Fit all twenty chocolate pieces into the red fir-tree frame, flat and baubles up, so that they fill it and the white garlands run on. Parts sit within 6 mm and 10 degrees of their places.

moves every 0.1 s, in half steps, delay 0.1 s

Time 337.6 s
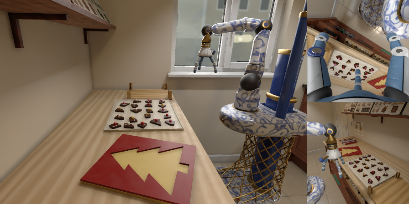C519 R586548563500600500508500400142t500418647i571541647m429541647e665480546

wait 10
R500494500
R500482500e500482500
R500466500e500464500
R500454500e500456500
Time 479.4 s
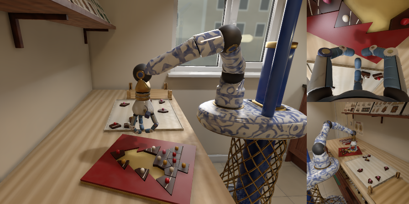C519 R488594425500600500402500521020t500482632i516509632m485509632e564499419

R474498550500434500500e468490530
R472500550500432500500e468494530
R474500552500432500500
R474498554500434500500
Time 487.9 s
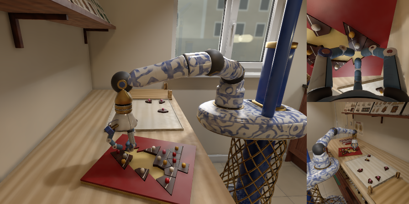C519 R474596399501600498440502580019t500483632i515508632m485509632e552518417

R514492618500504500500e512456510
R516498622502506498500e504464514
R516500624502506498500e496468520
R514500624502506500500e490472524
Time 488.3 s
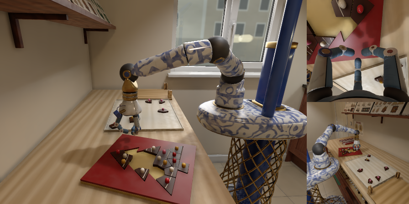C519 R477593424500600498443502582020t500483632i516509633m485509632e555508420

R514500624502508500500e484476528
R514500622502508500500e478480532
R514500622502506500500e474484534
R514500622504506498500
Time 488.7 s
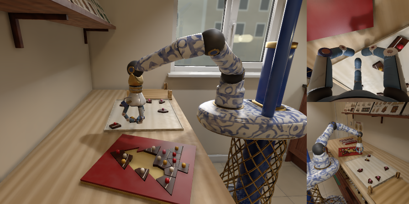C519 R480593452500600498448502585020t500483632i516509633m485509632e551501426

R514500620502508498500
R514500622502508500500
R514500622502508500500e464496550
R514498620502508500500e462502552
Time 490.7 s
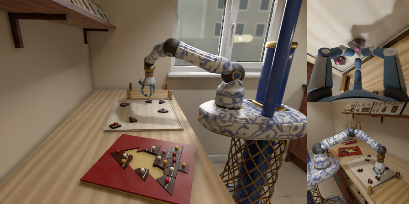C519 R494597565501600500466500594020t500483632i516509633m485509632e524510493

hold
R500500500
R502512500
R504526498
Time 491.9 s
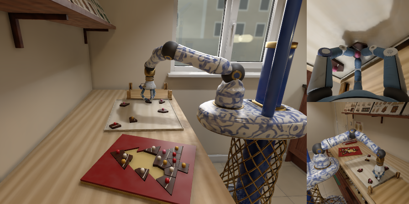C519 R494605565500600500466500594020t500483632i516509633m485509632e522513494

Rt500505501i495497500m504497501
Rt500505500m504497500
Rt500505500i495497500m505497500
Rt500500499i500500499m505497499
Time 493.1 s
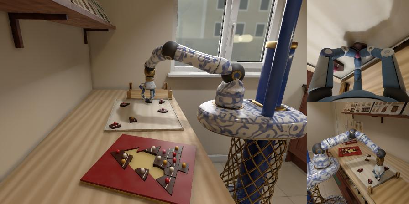C519 R494604565500600500466500594010t500487632i511506633m489506632e522513494

R496448452
R492460416500504498500
R488476390500506498500e512472406
R488490380500506498500i495497497e516480400
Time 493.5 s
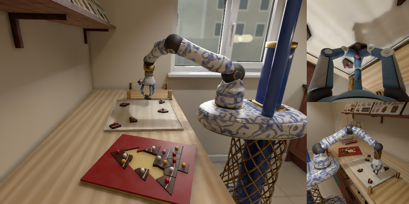C519 R493594551500600500469500595010t500487632i511506633m489506632e525505484

R490498376500506498500t500504498m504497497e522482402
R490500376500506500500e526484408
R490500378498506500500e530488412
R488500376498506498500t500502499i496498498m503498498e534492418
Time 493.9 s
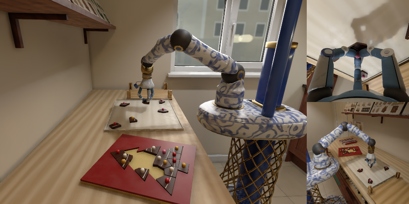C519 R490593524499600501473499596009t500487632i511506632m489506632e530501462

R488500378500508498500e538496422
R490500378500508498500e540498426
R490500378498508500500e540502430
R488500378498506500500e542506434
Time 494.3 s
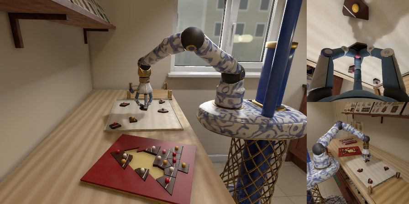C519 R487593496500600501479499598010t500487632i511506633m489506632e538499444

R488500378498506500500e542508440
R490500378498508500500
R488500378500508500500
R488500378500508498500e536518454
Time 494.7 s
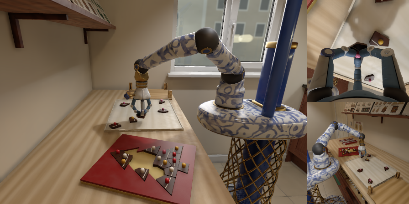C519 R485593469500600500485500599010t500487632i511506633m489506632e548501430

R488500378498508500500e532522458
R488500378498506500500t500503498i496497496m504498497e530522464
R490500378498506500500i495496496e524524468
R488500378498506500500t500504498e520526472
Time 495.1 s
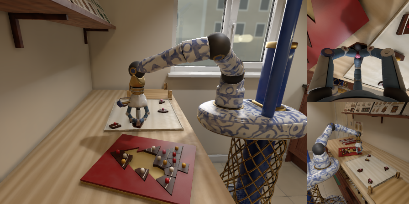C519 R482594442500600501490499599009t500487632i511506632m489506632e556506420

R488500380498506500500i495497497m504497497
R488500386500506500500
R490500402
R492504420498502500500
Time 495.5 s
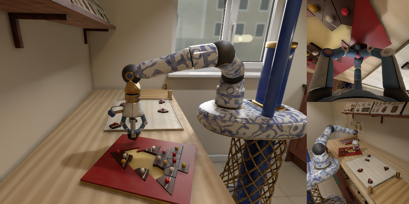C519 R479594415501600501494499600009t500487632i511506632m489506632e559512415

R494512448
R496520474498502502500e498520494
R498514492t500503498i496497497m503498498e500514494
Rt500502499i497498498
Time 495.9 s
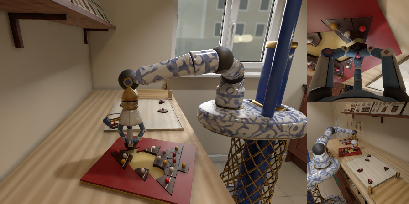C519 R478597405500600501496499600009t500487632i511506632m489506632e558517414

hold
hold
R500500500
hold
R500504500498500502500
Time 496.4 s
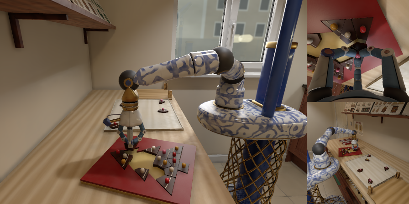C519 R478597405500600500495500600010t500487633i511506632m489506632e558517413

R500514502496498504500
R500518502498498506500
R500516500
R502514500
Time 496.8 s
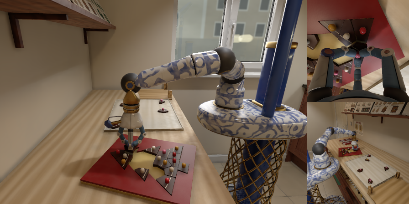C519 R478600405497600499495501600010t500487633i511506632m489506632e559517413

R500512500
R500512500
R500512500
R500510500t500501499i498499499m501499499
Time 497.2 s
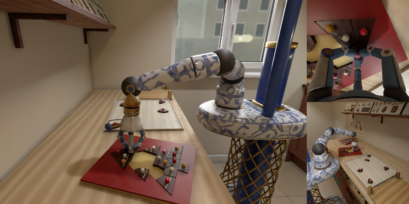C519 R478603405497600499494501600010t500487633i511506632m489506632e559519412

Rt500500499i499500500m501500500
Rt500499500i501500500m499500500
Rt500498500i502501500m499501500
Rt500498500i502501499m498501499
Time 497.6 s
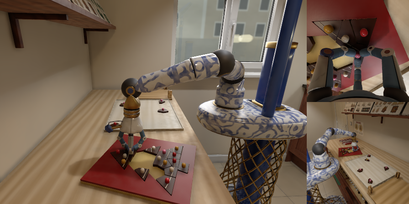C519 R478604405497600499494501600012t500486633i512507633m488506633e558519412

Rt500498500m498501500
Ri502501500m498501500
hold
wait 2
R502474504500502500500t500499500i501501500m499501500
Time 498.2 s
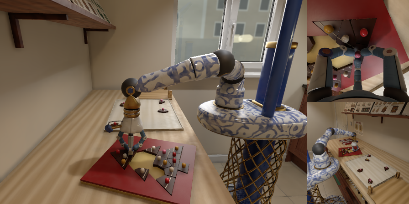C519 R478604405497600499494501600017t500483633i515508632m486508632e559519412

R504448514
R512450550500504498500t500499500e514462506
R520466588500508498500e516460506
R526480612500510500500e514458510
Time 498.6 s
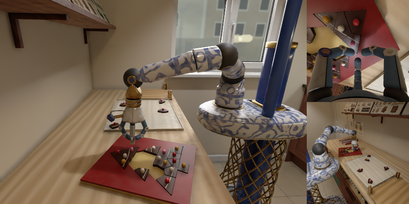C519 R480595413497600499497501600019t500482633i516509632m485509632e560514413

R528492622500510500500e506462514
R530498624502512498500e496470518
R530500624502512498500e488474522
R530500624502512498500e480476526
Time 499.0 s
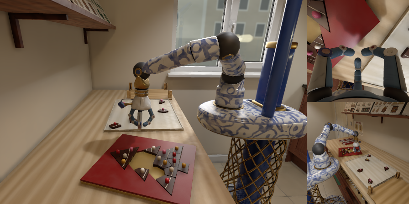C519 R486594439497600498506502600019t500482633i516509632m485509632e562505416

R528500624502514498500e474480528
R528500624502516498500e468484532
R528500624502516498500e464488538
R528500624502514498500e460490542
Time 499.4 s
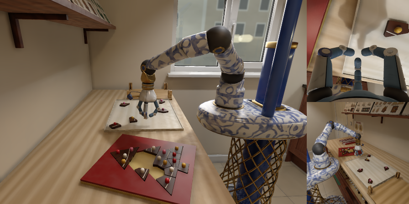C519 R493594467498600498517502599019t500482633i516509632m485509632e557500423

R528500624502514498500e456492548
R528498622502516498500e452494554
R528498622502516498500e452498558
R528500622502514498500e450502564
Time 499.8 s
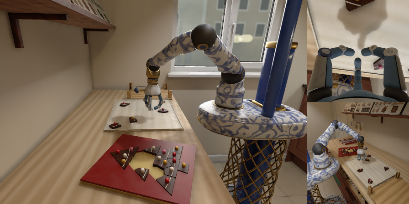C519 R499593494499600499528501596019t500482633i516509632m485509632e547497434

R528500622502514500500e450506570
R528500622502514500500e452506578
R528500622502514500500e456508584
R528500622502512500500e460512588
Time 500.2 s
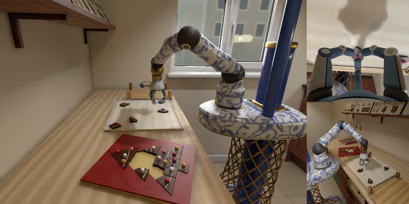C519 R506594521499600499538501592019t500482633i516509632m485509632e536498450

R528498622502512498500e464516592
R528498620500512498500e470518594
R528500614502510500500e476520594
R524502600502508500500e484518582
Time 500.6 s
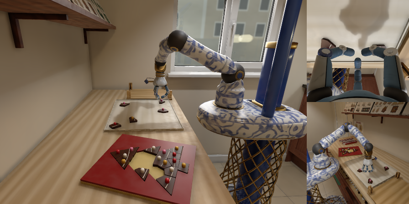C519 R513593548500600499547501588019t500482633i516509632m485509632e528501471

R518504582502506500500e490518570
R512514554502504502500
R506522526502502502500
R502514510
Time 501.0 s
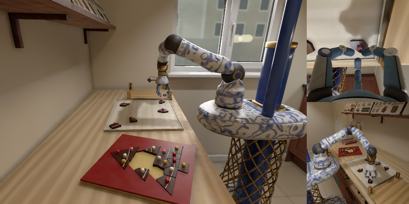C519 R516596564500600500550500586019t500482633i516509632m485509632e525505487

hold
R500500500
R500500498
hold
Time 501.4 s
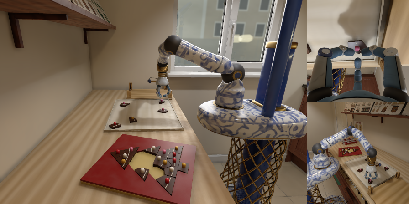C519 R517597565500600500550500586019t500482633i516509632m485509632e525506488

hold
R502514498
R502530496
R500532496
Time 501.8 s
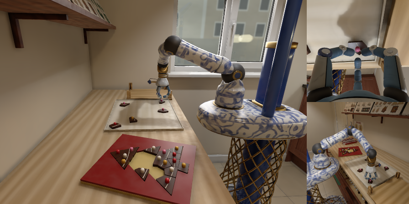C519 R517599564500600500550500586019t500482633i516509632m485509632e524507488

R500526498
R500518500
R500510500
hold
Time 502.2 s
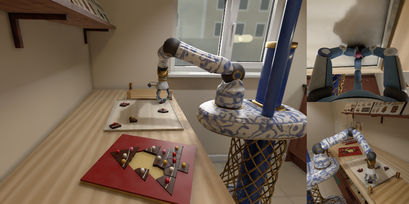C519 R517605564500600500550500586019t500482633i516509632m485509632e523509489

hold
Rt500503500i498499500m502499500
Rt500505500i496498500m504498500
Rt500505500i496498500
Rt500504500i496498500m504498500
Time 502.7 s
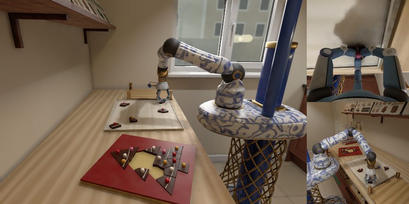C519 R517605564500600500550500586014t500486633i513508633m487508632e523510489

Rt500502500i499500500m504498500
Rt500501499i498499499m502499499
Rt500503497i495497496m504498496
Rt500502498i496497497m503498497
hold
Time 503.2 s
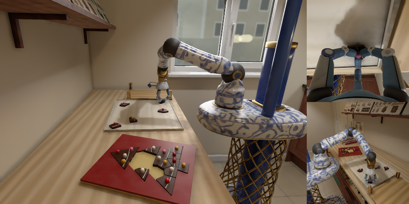C519 R517605564500600500550500586010t500488632i512507633m489507632e523509489

Ri497498498
hold
hold
R500474498
R498450490e508478480
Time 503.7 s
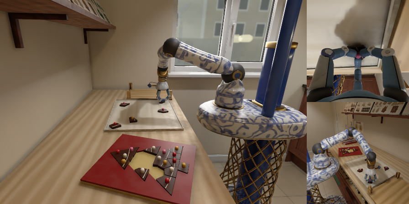C519 R517605564500600500550500586010t500488632i512507632m489506632e523510489

R494448456500496500500e510472452
R486458420500494498500e514468424
R482474396500494498500i496498497e520470408
R480490386498492500500t500503498i495498497m504498497e524476404
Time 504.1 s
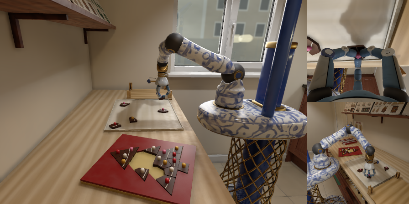C519 R515595555500600501548499588010t500488632i512507632m489506632e526503479

R480498384498490500500e528482406
R480500384500490498500e534486408
R480500382500490498500i495497497e540488410
R480500382498490500500t500502499i496498498m503498498e544492416
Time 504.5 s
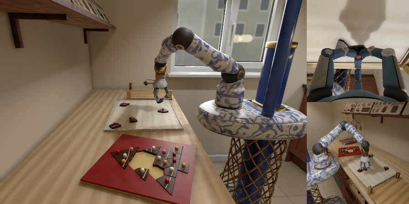C519 R510593529500600501542499591009t500488632i512507632m489506632e533498457

R480500382498490500500i497498498e548494422
R480500382498490498500e550496426
R480500384498488498500e550500432
R478500384498488500500e552502438
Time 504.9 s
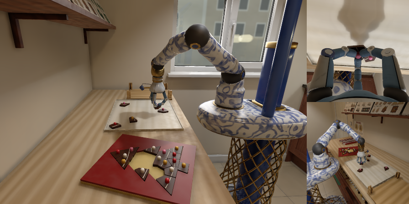C519 R505593502500600501535499594010t500488632i512507632m489506632e543497438

R478500384498488500500t500503498i495497497e552502444
R480500384500488500500m504498497e550506450
R480500384500488500500e548508454
R480500382498488500500e544512460
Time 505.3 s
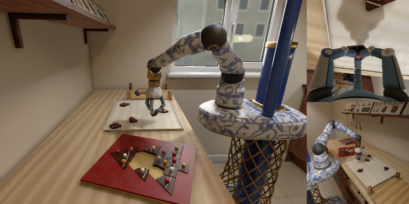C519 R500594476500600501526499597009t500488632i512506632m489506632e555498425

R478500382498488500500e538514466
R478500384498488500500e532516470
R478500384498490500500e528518472
R480500384498490500500e522520476
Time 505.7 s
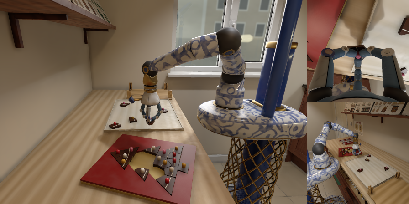C519 R495594450500600501517499599009t500488632i512506632m489506631e564502417

R478500384498488502500e516522480
R478500384498490502500e510526482
R478500382498490500500e502528486
R478498384498490500500e494530490
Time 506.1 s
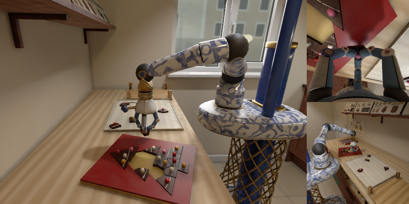C519 R491594424500600501509499600009t500488632i512506632m489506631e568507412

R478498388498492500500e486534494
R478500394498494500500e480536498
R480502408498494502500e476534500
R484504426e476532502
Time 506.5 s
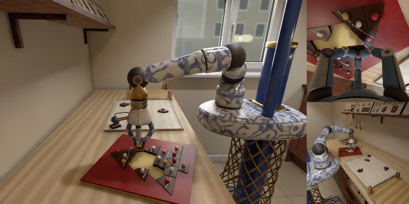C519 R486594398501600501502499600009t500488632i512506632m489506631e565515410

R488512452496498500500
R492520476
R496514494
hold
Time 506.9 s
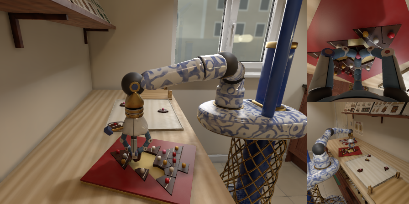C519 R484597386501600501500499600009t500488632i512506632m489506631e560522410

hold
hold
Rm503497498
hold
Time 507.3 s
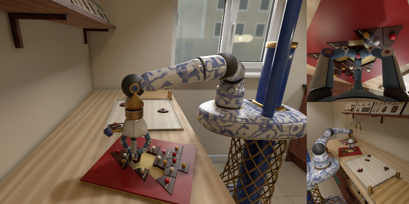C519 R484597386501600500500500600009t500488632i512506632m489506631e561522410

R498504500500500502500
R498514498498500506500
R500518498
R502516500
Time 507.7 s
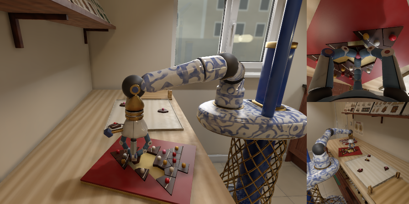C519 R484599386499600499500501600009t500488632i511506632m489506632e561522410

R500516502
R500516502
R498512500
R498508498
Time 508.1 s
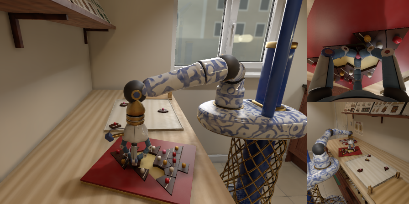C519 R484603386498600499500501600009t500488632i511506632m489506632e562523409

R498506496500498502500
R498504496
Rt500501499i498499498m502499499
Rt500499500i499500500m501500500
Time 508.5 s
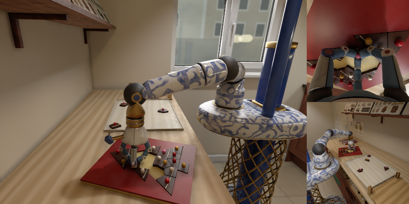C519 R483604385497600499499501600009t500488632i511506632m489506632e561524409

Ri501500500m499500500
Rt500499500i501501500m498501500
Rt500498500i502501500m498501500
hold
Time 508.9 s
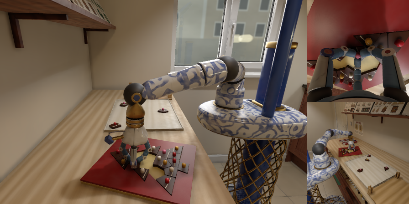C519 R483604385497600499499501600012t500486632i513507632m488507632e561524409

hold
hold
Rt500499500
Rm499501500
Rt500499500i501501500
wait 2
R498476502500498498500t500499500i501501500m499501500
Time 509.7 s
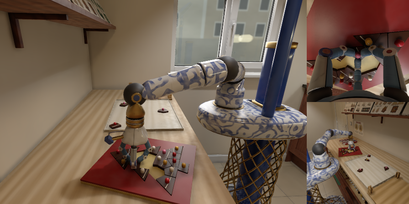C519 R483604385497600499499501600017t500484632i515508632m485508632e561525409

R496452510
R484452540500496500500t500499500
R470462572500492500500e484474516
R460476594500488500500e474478522
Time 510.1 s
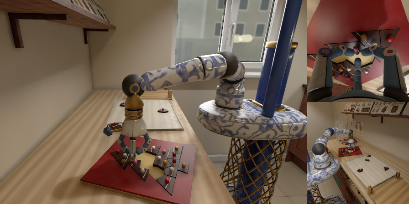C519 R482597389498600499497501600019t500483632i515509633m485509632e561520411

R456492604500488500500e466482528
R456498606500486500500e462490530
R456500608502486498500
R456500608502486498500
